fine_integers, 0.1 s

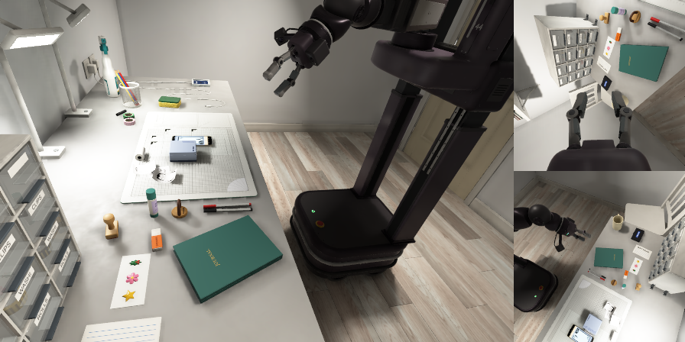R 687 440 379, 67 29 -69, -63 -27 -73, 36. Camera 841 930 527, -23 -79 -57, -97 20 11
68741,43971,37936,-20051,13236,-5690,3583

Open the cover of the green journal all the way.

68739,43983,35178,-20074,13250,-5675,3582
